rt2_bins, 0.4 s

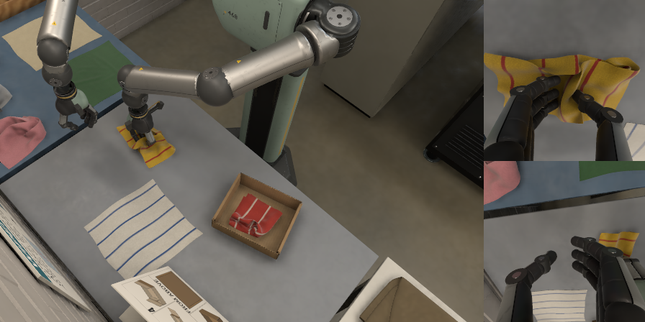R 585 -305 124, 0 1 -100, -99 14 0, 23, tips 0 -21 145, 23 19 147, 0 19 146, -23 19 147. L 453 -169 20, 1 0 -100, 16 99 0, 19, tips 0 21 145, 23 -15 147, 0 -16 146, -23 -16 146. Base. Camera 903 499 1202, -44 -26 -86, -62 78 8

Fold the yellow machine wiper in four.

0 128 128 128 128 128 128 209 128 128 128 128 128 128 128 128 128 128 128 128 129 128 127 128 128 128 239 128 125 128 128 132 127 128 132 128 128 132 128 128 128 128
